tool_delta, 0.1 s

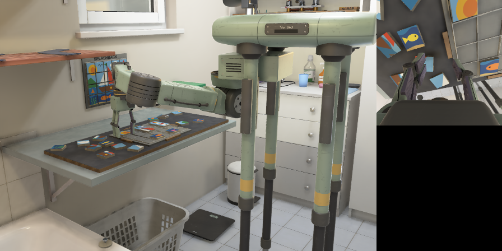R -266 417 1458, 0 100 0, 81 0 59, 59. Base. Camera 490, 0 26 96, 100 2 0

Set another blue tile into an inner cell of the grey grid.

R483468509500500506500 B500500500
